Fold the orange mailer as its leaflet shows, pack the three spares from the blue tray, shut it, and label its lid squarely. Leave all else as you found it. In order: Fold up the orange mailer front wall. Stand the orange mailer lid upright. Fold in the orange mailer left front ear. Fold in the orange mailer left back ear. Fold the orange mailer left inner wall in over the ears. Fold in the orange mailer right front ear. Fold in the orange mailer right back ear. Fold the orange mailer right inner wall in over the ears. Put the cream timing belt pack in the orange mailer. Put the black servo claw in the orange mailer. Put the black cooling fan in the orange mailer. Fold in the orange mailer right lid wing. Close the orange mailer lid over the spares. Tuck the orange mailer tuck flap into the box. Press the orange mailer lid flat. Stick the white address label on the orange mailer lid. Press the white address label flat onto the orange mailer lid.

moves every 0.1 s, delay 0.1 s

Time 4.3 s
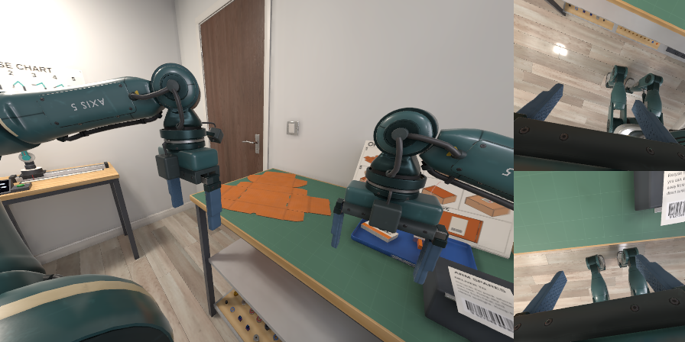C518 R550559311500600501579501439110e596531256 L470545322500600500579500439110e401510301 E538518

hold
E490507
E465525
E432549
E403569
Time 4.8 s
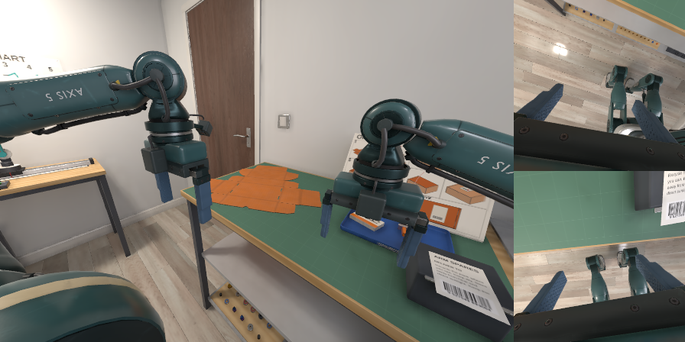C521 R544558315500600501584501446110e593529264 L463544320500600500584500446110e395508293 E533521

E389580
E394576
E417560
hold
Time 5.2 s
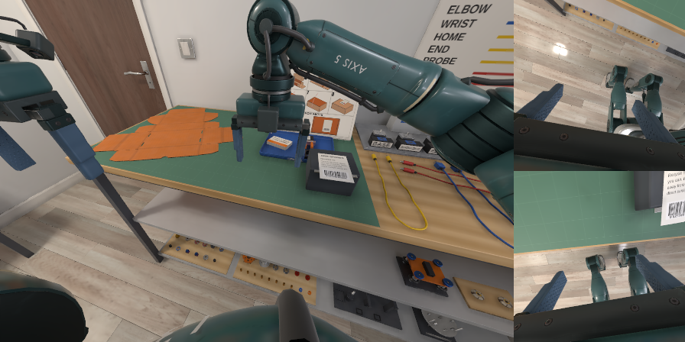C540 R501551327500600500599501488110e568522303 L426537296500600500599500488110e377501242 E507540

hold
hold
hold
hold
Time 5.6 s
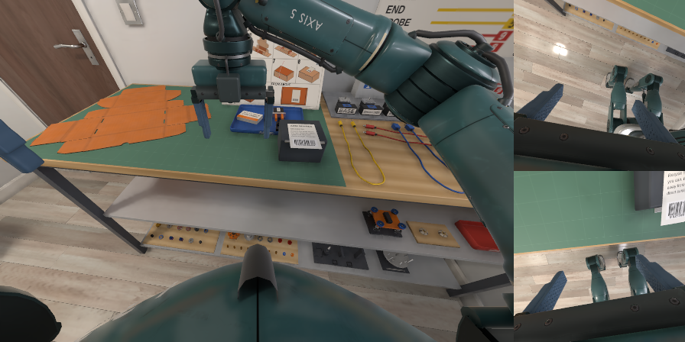C545 R490549327499600500600501500110e559521311 L419535287500600500600500500110e377500228 E500545

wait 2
R500499500 L500499500
R500496500e500496500 L500496500e500496500
R500490500e500490500 L500491500e500490500
R500485500e500484500 L500485500e500484500
R500480500e500480500 L500480500e500480500
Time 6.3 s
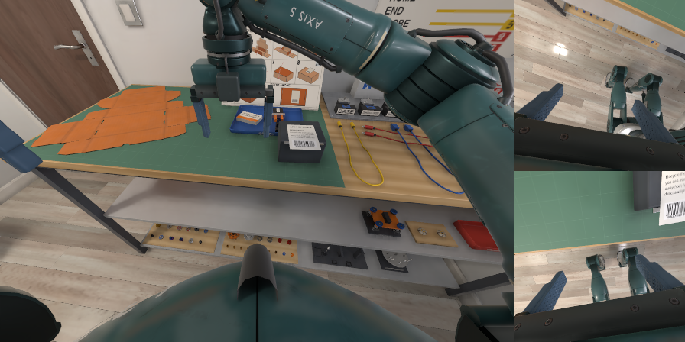C545 R490549327499600500600501500110e559520311 L419535287500600500600500500110e377499228 E500545

R500475500e499477500 L500475500e501477500
R500474500e499476499 L500474500e501477500
R500478500e500479500 L500477500e501479500
R500480500e500481500 L500480500e500480500
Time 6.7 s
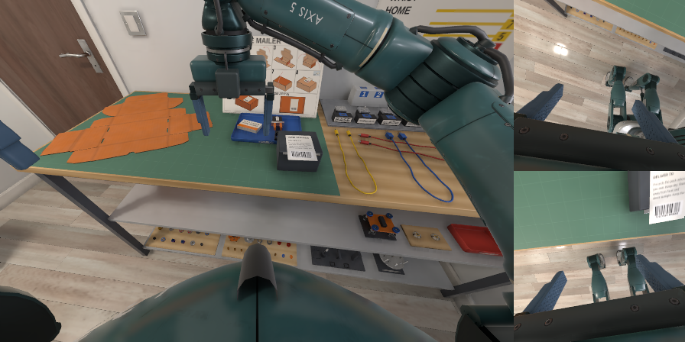C545 R490548327499600500600501500110e559520311 L419534287500600500600500500110e377499228 E500545

R500480500e500480500 L500480500e500480500
R500480500e500479500 L500480500e500480500
R500481500e500480500 L500481500e500481500
R500482500e500482500 L500483500e499482500
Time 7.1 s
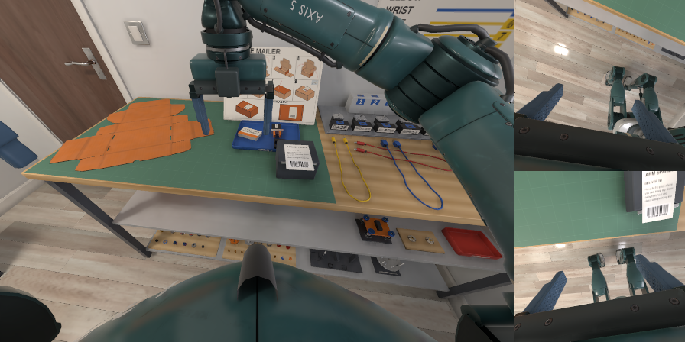C545 R490547327499600500600501500110e559518311 L419533287500600500600500500110e377498228 E500545

R500482500e500481500 L500482500e500481500
R500481500e500481500 L500480500e500480500
R500479500e500480500 L500479500e500479500
R500479500e500479500 L500480500e500479500
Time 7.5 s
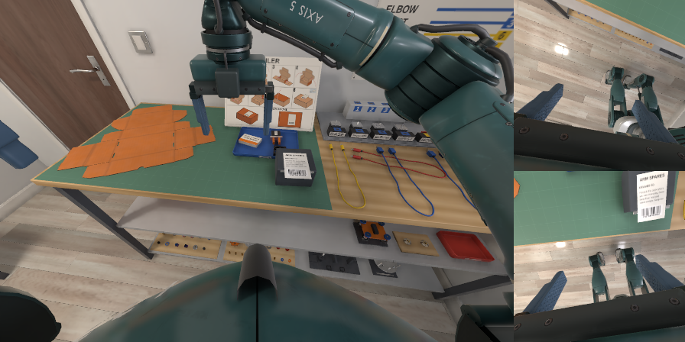C545 R489548327500600500600500500110e559518311 L419534287500600500600500500110e377497228 E500545

R500479500e500479500 L500480500e500480500
R500481500e500480500 L500480500e500481500
R500482500e500481500 L500481500e500481500
R500485500e501483501 L500485500e499483500
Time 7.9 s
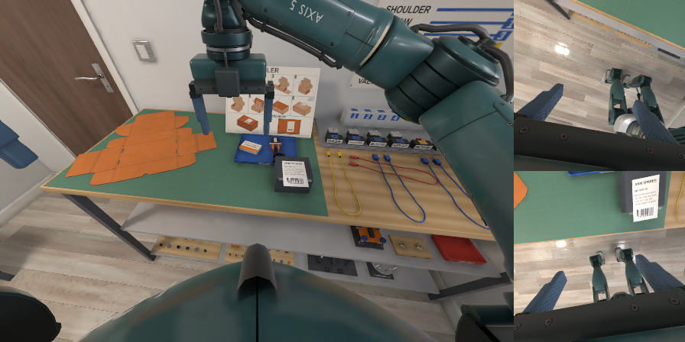C545 R489548327499600500600501500110e559519311 L419533287500600500600500500110e377499228 E500545

R500490500e501488501 L500490500e498487500
R500496500
hold
hold
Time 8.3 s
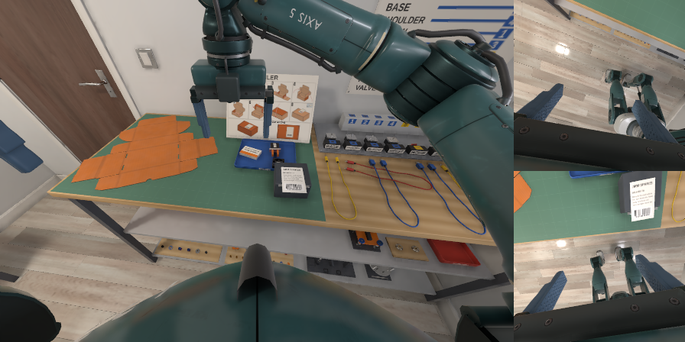C545 R489549327500600500600500500110e559521311 L419535287500600500600500500110e377500228 E500545

hold
hold
hold
L501500501500500499500
L503501502500499497500
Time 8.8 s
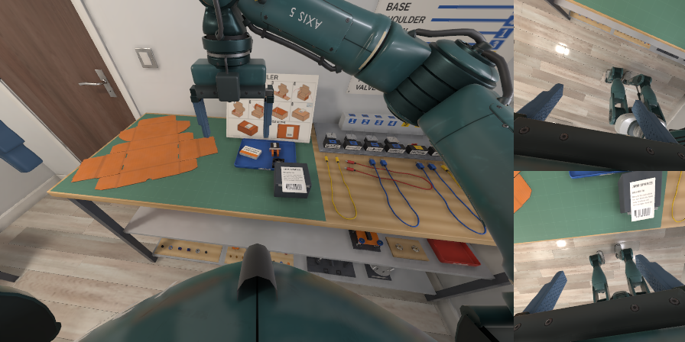C545 R489549327499600500600501500110e559520311 L419535287500600500600500500110e377499228 E500545

L506503503501497493500
L510504504501495489500e495508499
L513504506501494486500e495509499
L517503508501493483500e494512500
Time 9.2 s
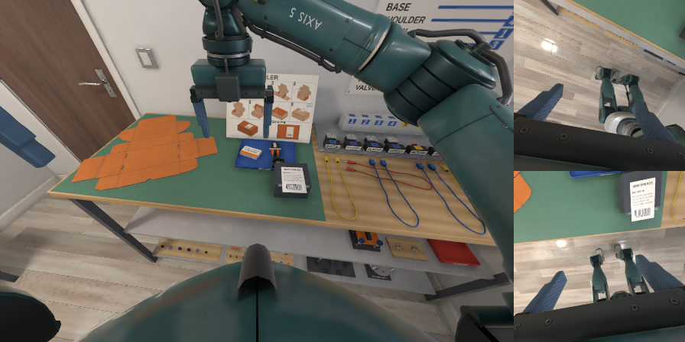C545 R489549327499600500600501500110e559521311 L422536289510600501599490504110e376502228 E500545

L521502511500491479500e492516501
L524499513499489475500e491519502
L526495515498487472500e490523503
L527491518497486469500e490526504
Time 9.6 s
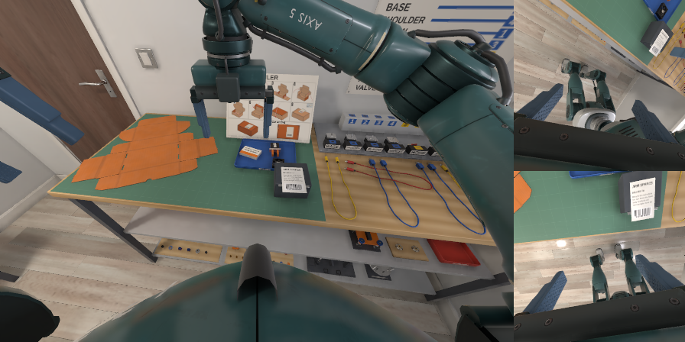C545 R489549327499600500600501500110e559521311 L433537294545589505587455519110e372509229 E500545

L528486521495484467500e490528506
L526481524491483464500e491529508
L523476528488483461500
L519473533485482460500
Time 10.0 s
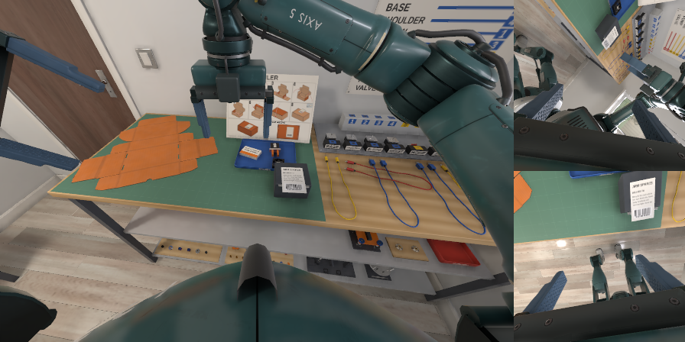C545 R489549327499600500600501500110e559521311 L444530304582556513546423544110e368520232 E500545

L514471537481482459500e495533516
L508472542476483457500
L503476547472485457500e499535523
Re499498500 L499485553468486458500e502532526
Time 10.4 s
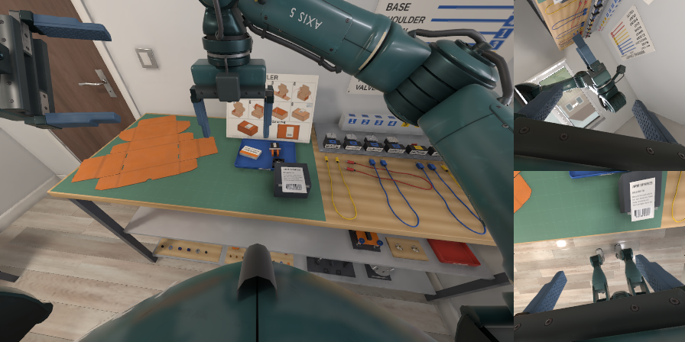C545 R489549327499600500600501500110e559521311 L449517321596504528482434573110e366535239 E500545

L499496557463487458500e505530528
L502508559459489460500e508529531
L507523560456491463500e511525534
L515538558453493466500e515524537
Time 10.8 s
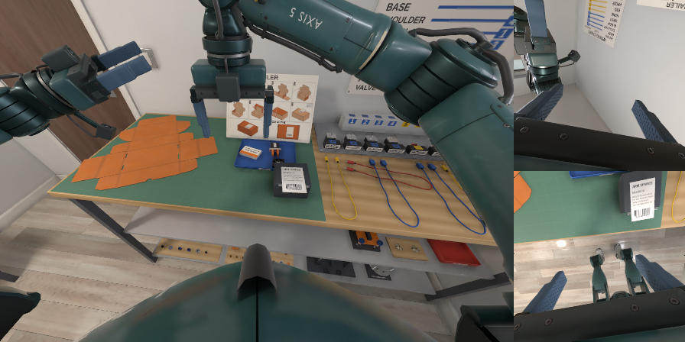C545 R490549327500600500600500500110e559520311 L450518346580471553447507584110e368549252 E500545

L525553553450495470500
L533564545448496473500
L539570537444495474500
L538570529441494474500
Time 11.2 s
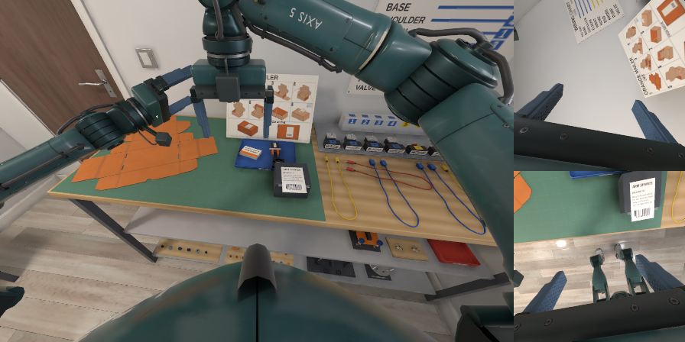C545 R489549327500600500600500500110e559520311 L462542368565489575463582543110e376558269 E500545

L532563521444491475500e523498535
L524553514448488477500e521492531
L518544509452485479500e520488528
L515539504456483483500e519486525
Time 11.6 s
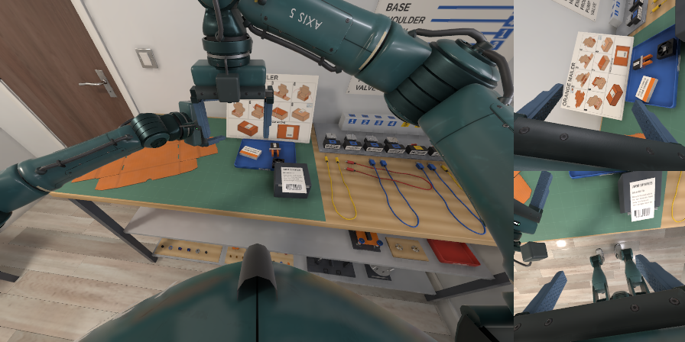C545 R489549327500600500600500500110e559520311 L474566376559526576495596471110e386558284 E500545

L513535499459481486500e519485523
L510531495462480488500e519483521
L507527492465478491500e520482520
L504523490467477494500e518480517
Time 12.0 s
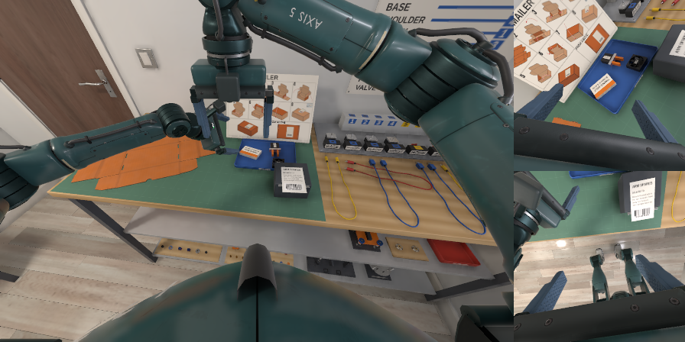C545 R489549327500600500600500500110e559520311 L480583376547563562534552421110e394551294 E500545

L502520488470477496500e519482516
L499516488474477498500e517483513
L497512487477477501500e517481512
L496508487479478502500e516481511
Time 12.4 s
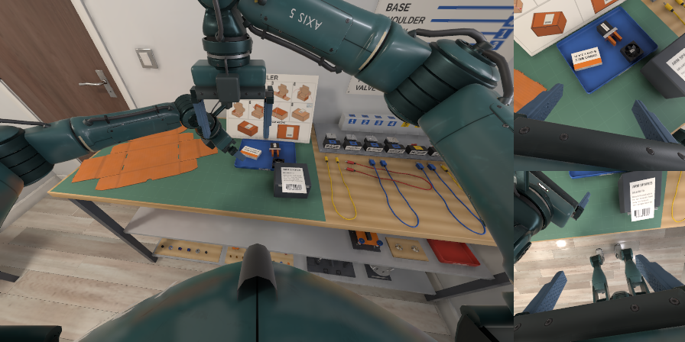C545 R489550327500600500600500500110e559520311 L480592371532584544564514425110e402544301 E500545

Re500500500 L495505488482479503500e515483508
L494502489485480503500e514483507
L494501489488482504500e513486506
L494499491490485504500e510488504
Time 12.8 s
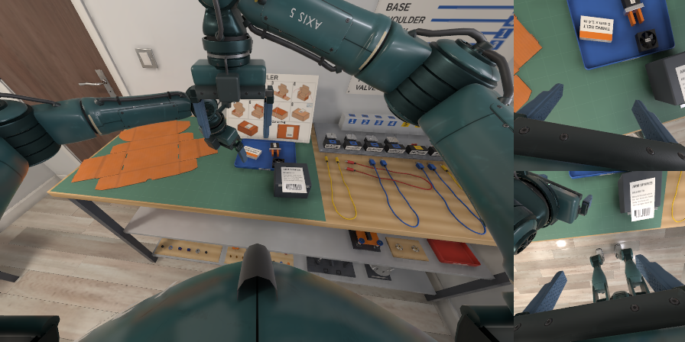C545 R490549327500600500600500500110e559520311 L478593366517594528585500447110e408535305 E500545

L495499492491487503500e510490504
L496498493493489503500e508492503
L496498495495491503500e506494502
L498498497497494502500e504495501
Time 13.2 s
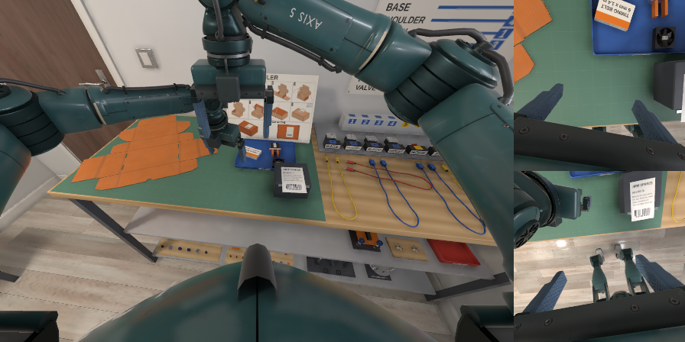C545 R489549327499600500600501500110e559520311 L476593362508598518593499464110e412531306 E500545

L499500498498496501500
L499500499
hold
hold
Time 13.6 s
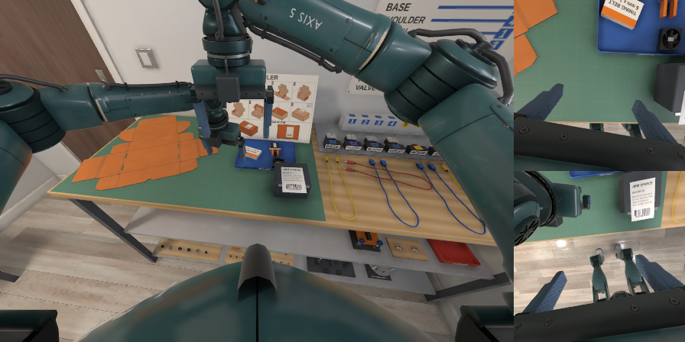C545 R489549327499600500600501500110e559520311 L475593362506599516595500469110e414530307 E500545

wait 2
R499500499499501501500
R497500497498502503500
R494501496497503505500e503500500
R492500494496504507500e505499500
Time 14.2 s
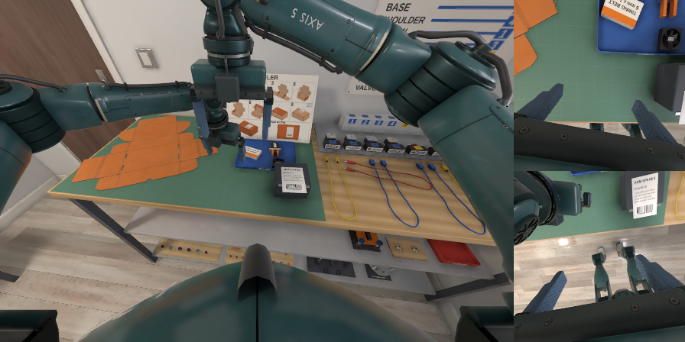C545 R489549327497600499600503498110e559521311 L475593362506599516595500469110e413530307 E500545

R489499491494506509500e506499500
R486498488492507510500e508500499
R484497486490509512500e509500499
R483494485488512514500e513501499
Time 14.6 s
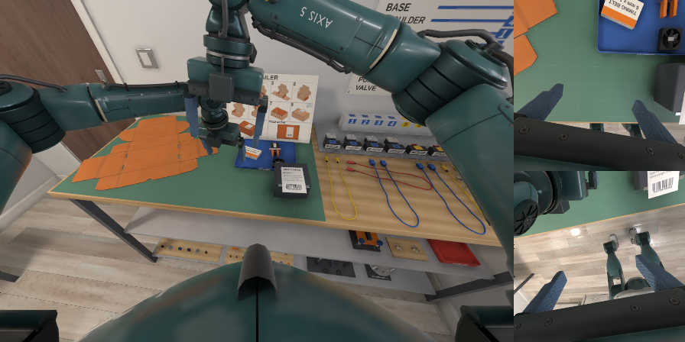C545 R484549323484598491598515489110e562521311 L475593362506599516595500469110e413530307 E500545

R481490483485513515500e513501499
R479485482482515516500e513501499
R478480482479517517500e516501498
R479474483476519517500e516502498
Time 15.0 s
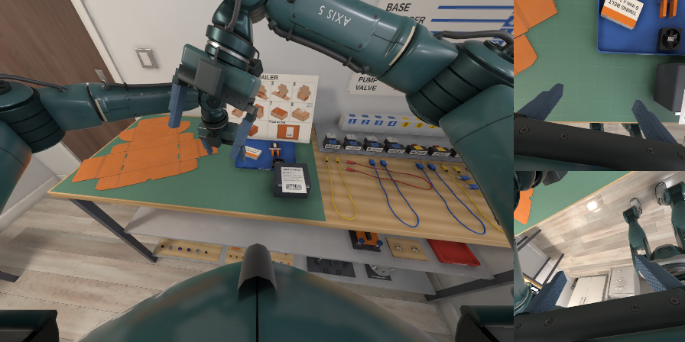C545 R474544314456586474586532461110e567521311 L475593362506598516595500469110e413530307 E500545

R480468485472521517500e517501497
R481463489468522517500e520501496
R484458495465523517500e519501496
R488454503462524516500e521502495
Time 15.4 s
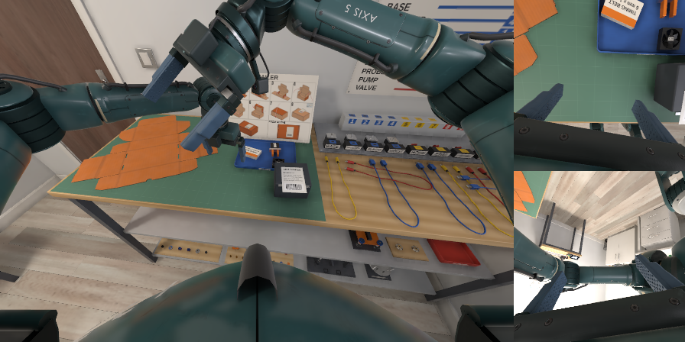C545 R466529309426555461559525423110e575521309 L475593362506599516595500469110e413530307 E500545

R492451511458525515500e520503495
R497451520455525515500e520503494
R503454530452524515500e521503493
R510458540449524515500e522503492
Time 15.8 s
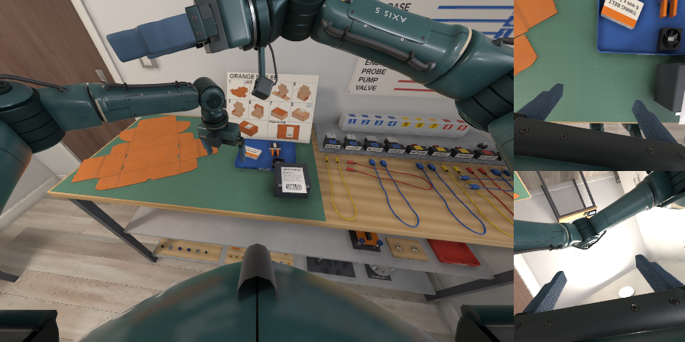C545 R463507315405512472525475406110e583521307 L475593362506599516595500469110e413530307 E500545

R517466548447524515500e521504492
R524477555446524515500e521504491
R530489560445524515500
R537502561445524515500
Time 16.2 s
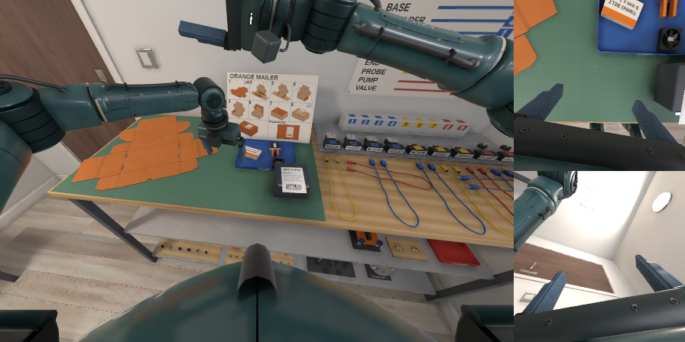C545 R472494337403481512510415448110e593522303 L475593362506598516595500469110e413530307 E500545

R545517559445524516500
R552530556446525517500
R557543549447526517500
R562555539448527516500e521507485
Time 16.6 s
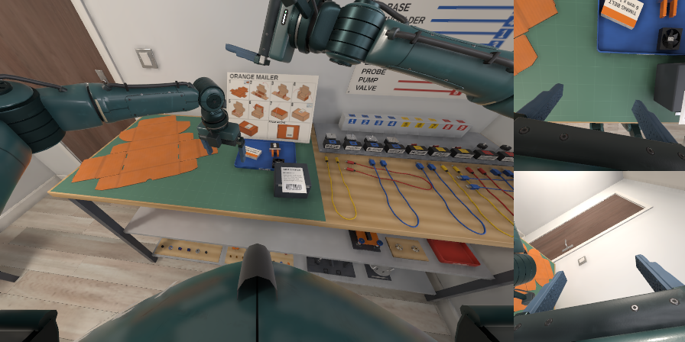C545 R493504363421490560529407522110e602524298 L475593362506599516595500469110e413530307 E500545

R566564528450529516500e522506483
R570569517453530515500e521507482
R571572504455531514500
R570573491458532513500
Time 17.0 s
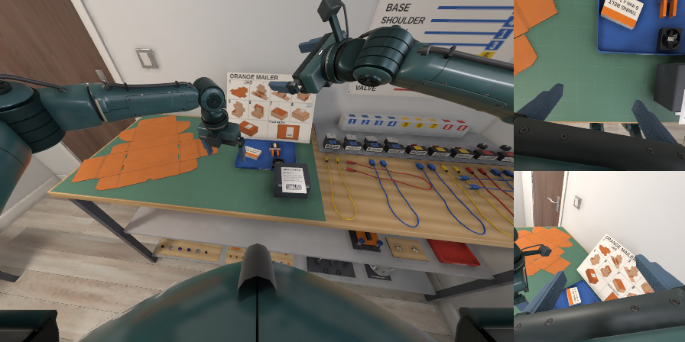C545 R519528373447524582562445556110e612528291 L475593362506598516595500469110e413530307 E500545

R567570480461532511500
R563565470464531509500
R558558463467529507500
R552551458470528505500
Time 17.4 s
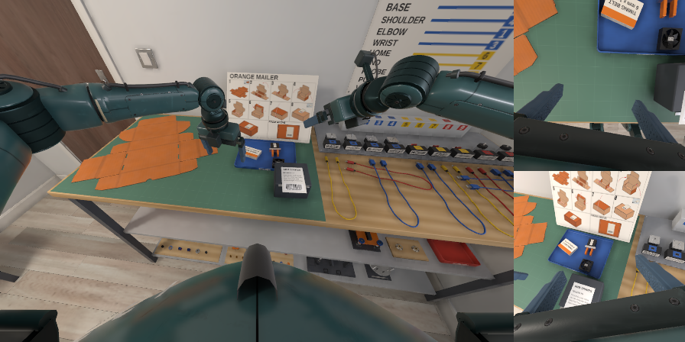C545 R551562363480569569594494533110e621533281 L475593362506599516595500469110e413530307 E500545

R545543456473526503500
R539536456476524502500
R533529458479521501500
R527522462481517500500
